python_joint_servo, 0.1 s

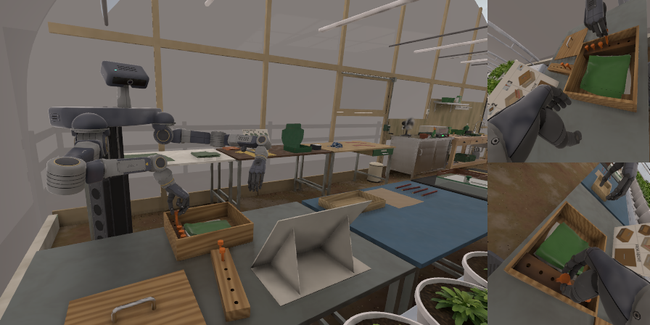R joints 45 81 -100 119 63 -62 30, 376 -73 137, -11 -13 -99, 65 74 -17, 14, tips 14 31 124, 24 62 126, 6 59 125, -10 43 56, -22 42 51. L joints 33 85 -81 39 117 -85 -81, 614 230 199, -1 0 -100, -9 100 0, 58, tips 15 -10 124, 21 -83 125, 4 -84 125, -13 -84 122, -28 -85 109. Torso joints 624. Base. Camera 1006 -855 589, -37 90 -23, 92 39 3
right.servo_j([0.786, 1.408, -1.747, 2.077, 1.102, -1.082, 0.531])
right.gripper.move(0.014)
right.move_thumb(0.014, 0.031, 0.124)
right.move_index(0.024, 0.062, 0.126)
right.move_middle(0.006, 0.059, 0.125)
right.move_ring(-0.010, 0.043, 0.056)
right.move_little(-0.022, 0.042, 0.051)
left.servo_j([0.578, 1.488, -1.420, 0.674, 2.038, -1.490, -1.407])
left.gripper.move(0.058)
left.move_thumb(0.015, -0.010, 0.124)
left.move_index(0.021, -0.083, 0.125)
left.move_middle(0.004, -0.084, 0.125)
left.move_ring(-0.013, -0.084, 0.122)
left.move_little(-0.028, -0.085, 0.109)
torso.move(0.624)
base.move(0.000, 0.000, 0.000)

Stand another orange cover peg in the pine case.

right.servo_j([0.773, 1.400, -1.753, 2.091, 1.079, -1.091, 0.561])
right.gripper.move(0.000)
right.move_thumb(0.016, 0.041, 0.122)
right.move_index(0.023, 0.053, 0.123)
right.move_middle(0.006, 0.057, 0.124)
right.move_little(-0.021, 0.041, 0.051)
left.gripper.move(0.059)
left.move_ring(-0.013, -0.083, 0.122)
